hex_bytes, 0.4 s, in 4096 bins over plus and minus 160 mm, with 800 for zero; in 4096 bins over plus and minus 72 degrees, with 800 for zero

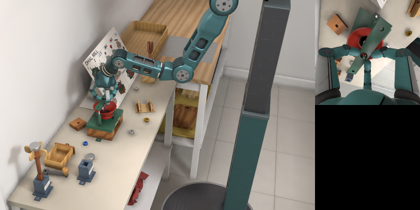R -191 1070 1509, 0 100 0, 97 0 -26, 27, tips 0 -29 137, 16 9 135, -16 9 136. Base. Camera 1229, 2 58 81, 100 -4 0

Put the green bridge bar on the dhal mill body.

7FA8088337FE8007F2EA180080D7FC800800800800800800800800800
